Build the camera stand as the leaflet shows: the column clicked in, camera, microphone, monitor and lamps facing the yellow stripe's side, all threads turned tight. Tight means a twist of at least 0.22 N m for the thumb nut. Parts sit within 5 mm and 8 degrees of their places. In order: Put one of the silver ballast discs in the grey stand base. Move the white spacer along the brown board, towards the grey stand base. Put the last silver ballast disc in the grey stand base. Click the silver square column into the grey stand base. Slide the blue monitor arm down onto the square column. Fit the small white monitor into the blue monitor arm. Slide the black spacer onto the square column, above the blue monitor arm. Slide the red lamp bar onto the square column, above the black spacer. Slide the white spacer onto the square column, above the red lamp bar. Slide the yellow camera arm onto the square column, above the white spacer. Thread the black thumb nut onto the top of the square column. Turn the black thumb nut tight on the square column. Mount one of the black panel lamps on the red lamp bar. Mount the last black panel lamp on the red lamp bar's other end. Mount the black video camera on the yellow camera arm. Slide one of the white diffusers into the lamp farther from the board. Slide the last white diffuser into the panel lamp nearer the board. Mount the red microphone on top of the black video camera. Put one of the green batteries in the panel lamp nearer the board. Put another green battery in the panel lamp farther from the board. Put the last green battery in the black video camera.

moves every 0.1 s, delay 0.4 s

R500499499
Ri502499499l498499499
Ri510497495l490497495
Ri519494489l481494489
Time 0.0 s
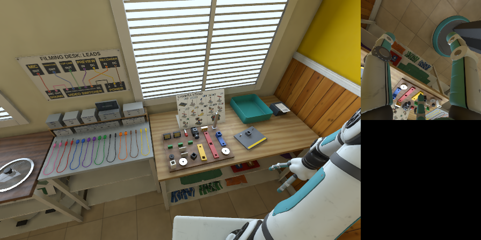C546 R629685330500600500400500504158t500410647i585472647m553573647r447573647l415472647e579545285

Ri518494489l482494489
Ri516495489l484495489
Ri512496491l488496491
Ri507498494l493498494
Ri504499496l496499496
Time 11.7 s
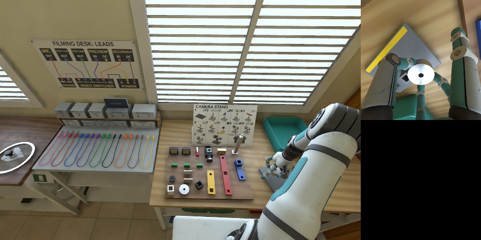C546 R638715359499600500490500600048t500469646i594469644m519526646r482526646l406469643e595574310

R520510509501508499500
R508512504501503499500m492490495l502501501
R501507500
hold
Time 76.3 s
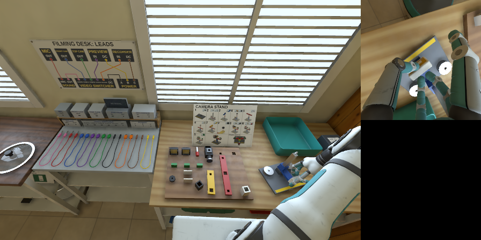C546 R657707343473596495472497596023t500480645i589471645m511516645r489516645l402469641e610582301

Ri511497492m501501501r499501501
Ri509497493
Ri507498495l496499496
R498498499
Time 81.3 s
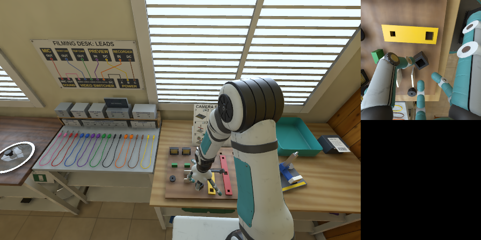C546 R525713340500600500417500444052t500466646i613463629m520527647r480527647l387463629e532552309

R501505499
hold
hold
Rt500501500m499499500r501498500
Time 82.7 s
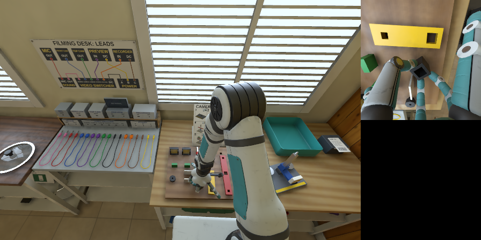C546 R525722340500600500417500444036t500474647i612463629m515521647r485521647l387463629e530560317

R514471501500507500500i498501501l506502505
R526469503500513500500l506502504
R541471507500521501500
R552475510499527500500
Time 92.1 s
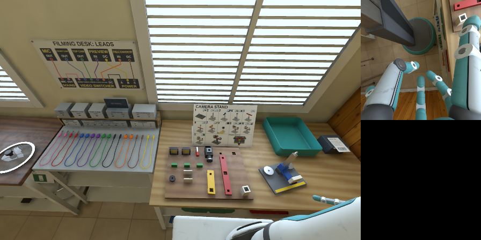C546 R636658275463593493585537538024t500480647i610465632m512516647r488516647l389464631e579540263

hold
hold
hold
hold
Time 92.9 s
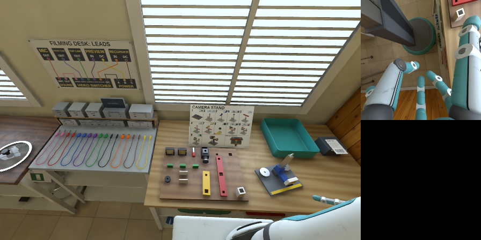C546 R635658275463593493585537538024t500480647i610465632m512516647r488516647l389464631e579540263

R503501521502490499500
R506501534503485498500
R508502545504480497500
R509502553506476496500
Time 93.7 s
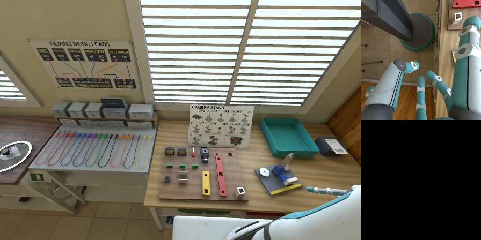C546 R638659289467594489575533557024t500480647i610465632m512516647r488516647l389464631e580541269

R511503558507478496500
R511502558507479496500
R511502558506479497500
R511503558506479497500
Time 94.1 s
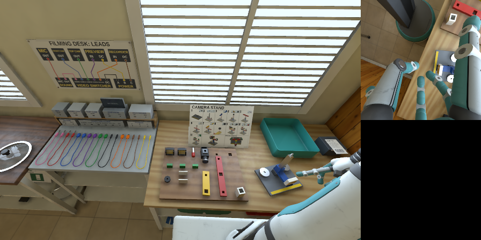C546 R643660315477596486550524583024t500480647i610465632m512516647r488516647l389464631e584545279

R511503558506480497500
R511502557506481496500
R511502557506481496500
R511502557506481496500
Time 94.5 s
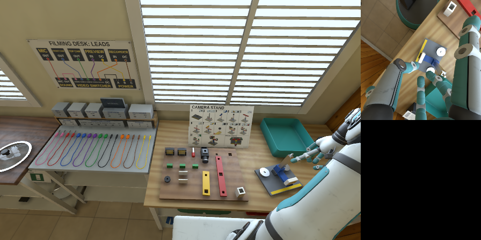C546 R649662341486598488520515597024t500480647i610465632m512516647r488516647l389464631e588552291

R511503556506482496500
R511504551505485497500
R509507542504487497500
R506510528503491498500
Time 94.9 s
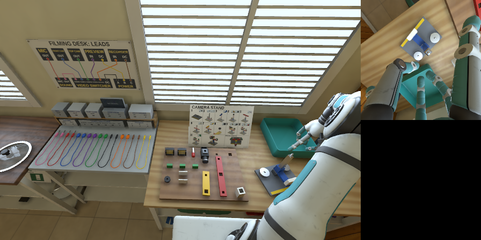C546 R654663367493600493491507599024t500480647i610465632m512516647r488516647l389464631e592563303

R503511515503495499500
R502507505
R501501500501500499500
hold
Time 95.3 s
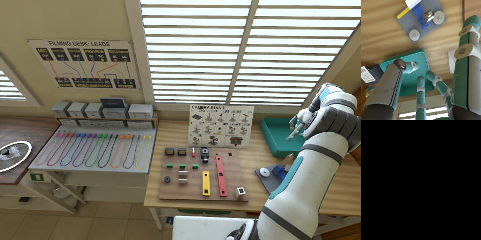C546 R658665388498600497469502595024t500480647i610465632m512516647r488516647l389464631e595579315

hold
hold
hold
R499499498
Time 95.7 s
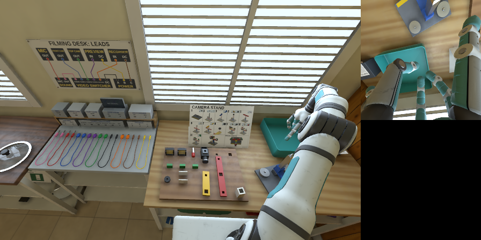C546 R659669394500600500463500593024t500480647i610465632m512516647r488516647l389464631e596584317

hold
R499498498
hold
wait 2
R500498488500503500500
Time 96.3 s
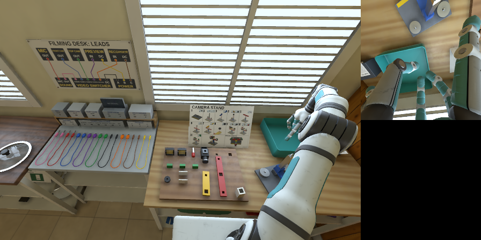C546 R660669394500600500463500593024t500480647i610465632m512516647r488516647l389464631e596584317

R502496476500506500500
R505493462500510500500
R507492451500513500500
R508491443500515500500
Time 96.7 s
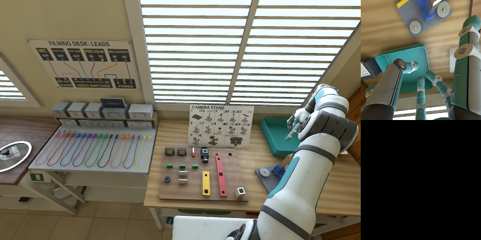C546 R660669394500600500463500593024t500480647i610465632m512516647r488516647l389464631e596583317

R509491439500516500500
R509491438500517500500
R509491438500519500500
R509491437499519500500
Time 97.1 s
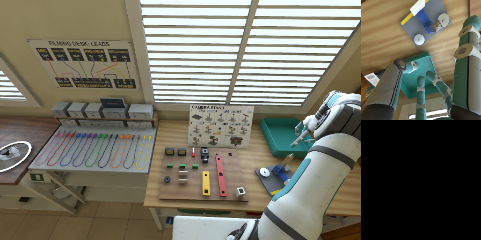C546 R662667375500600500479500598024t500480647i610465632m512516647r488516647l389464631e595571308

R509491437499519500500
R509491438499519500500
R509491437499520501500
R509491437500520501500
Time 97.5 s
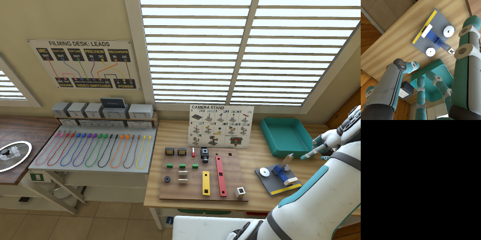C546 R667664349500600501507499600024t500480647i610465632m512516647r488516647l389464631e594558294

R509491438500520500500
R509491438499520500500
R509492437499521500500
R509492438499521500500
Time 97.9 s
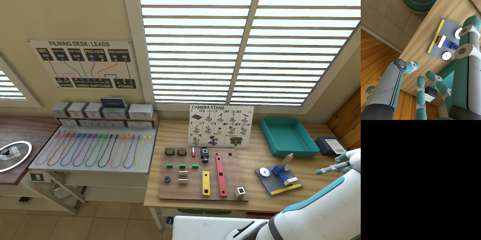C546 R671661325500600500533500595024t500480647i610465632m512516647r488516647l389464631e591550281

R508492439499521500500
R508494445499519500500
R506499453499516500500
R504505468499511500500
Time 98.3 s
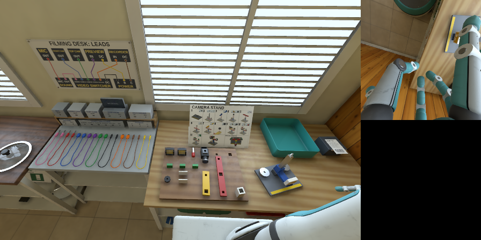C546 R675657297500600501560499580024t500480647i610465632m512516647r488516647l389464631e589546270

R502509483499506500500
R500507494500503500500
hold
R499499500
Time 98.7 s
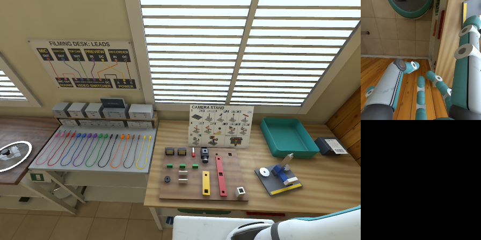C546 R679655273500600501581500559024t500480647i610465632m512516647r488516647l389464631e589545262

hold
hold
hold
R498499501
R498499502
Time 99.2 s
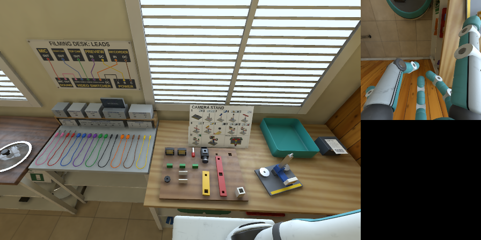C546 R680658268500600501584500554024t500480647i610465632m512516647r488516647l389464631e591546260

hold
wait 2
R491503504500492501500
R482508509500483502500
R471513515500473503500
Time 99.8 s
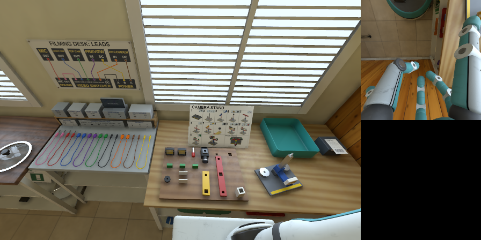C546 R679658269500600500584500554024t500480647i610465632m512516647r488516647l389464631e591546260

R463517520500465505500
R460518522501462506500
R460518522502461506500
R458519522503459506500
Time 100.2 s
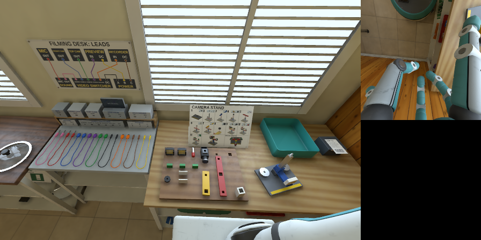C546 R674661272498600500573502568024t500480647i610465632m512516647r488516647l389464631e590545261

R457520522503457507500
R457520523503456508500
R457520523504455508500
R457520523505455508500
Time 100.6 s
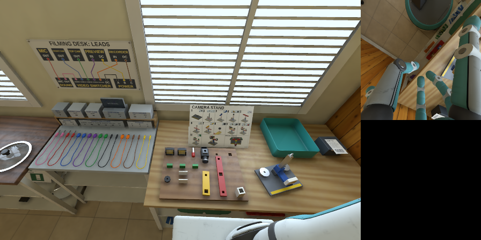C546 R657669281490599498523504597024t500480647i610465632m512516647r488516647l389464631e586543264

R457520523505456508500
R460519521505458508500
R462517520505460509500
R463517520505460509500
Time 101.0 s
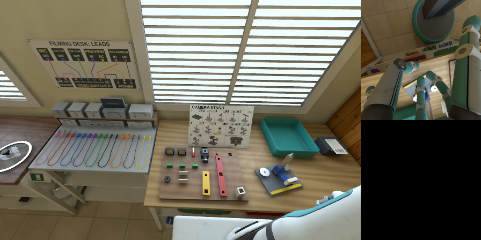C546 R640677290482598494464499593024t500480647i610465632m512516647r488516647l389464631e584543270

R463518519505460510500
R465519518505461510500
R468520517505465509500
R477520512503475506500
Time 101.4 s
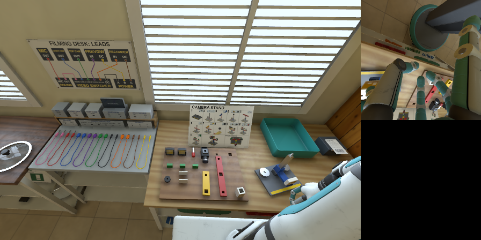C546 R620687300475596485412484545024t500480647i610465632m512516647r488516647l389464631e584544277

R486517506502486503500
R494510502502494502500
R498503500501498501500
R500499499
